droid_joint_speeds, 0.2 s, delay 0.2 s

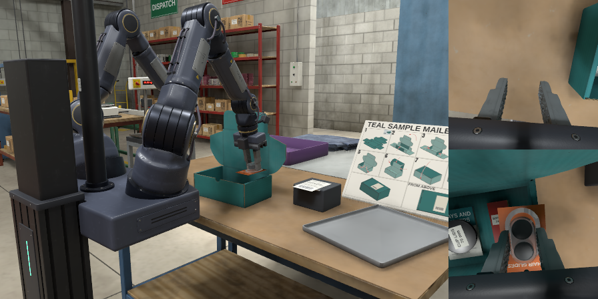R joints -40 47 -37 104 7 28 9, 498 -124 128, 20 -2 -98, -6 -100 0, 31. L joints -29 34 -33 111 -4 34 3, 450 203 147, 10 0 -99, 1 -100 0, 38. Torso joints 564. Base. Camera -543 -928 443, 73 66 -19, 67 -74 -2

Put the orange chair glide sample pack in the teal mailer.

[-0.01, 0.02, 0.01, -0.03, 0.00, 0.03, 0.01, 1.00, 0.00, 0.00, 0.00, 0.00, 0.00, 0.00, 0.00, 0.65, 0.000, 0.000, 0.000, 0.00]
